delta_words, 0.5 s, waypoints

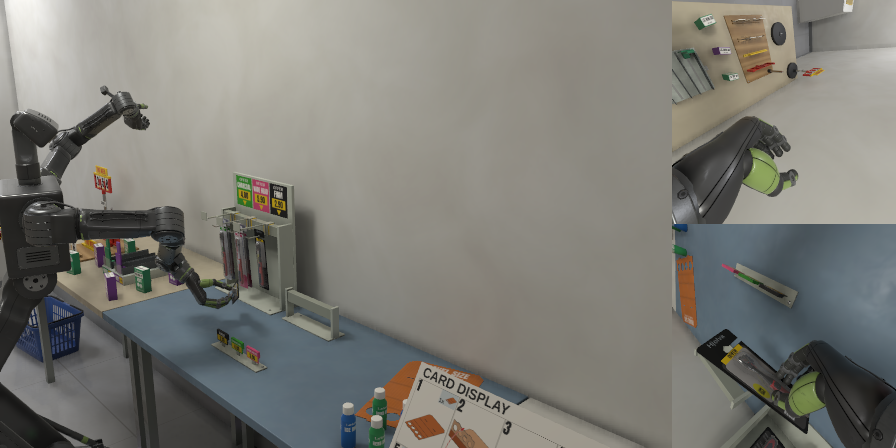R -359 755 1972, 95 17 28, 1 84 -54, 16, tips 15 30 124, 21 62 126, 4 61 126, -13 55 122, -27 57 109. L -750 216 2530, 32 -14 94, 48 -83 -29, 28, tips 15 -25 124, 21 -68 125, 4 -68 125, -13 -69 121, -27 -70 110. Base. Camera 863, 0 26 97, 100 1 0

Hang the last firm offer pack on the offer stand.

R left 13 up 7 away 55 tipnear 21 ccw 25 tipright 14 close 16t500503499i500498499m500499500r500500500l500500500 L right 0 tipaway 0 close 1t500500500i500499500m500500500l500500500 B500500500
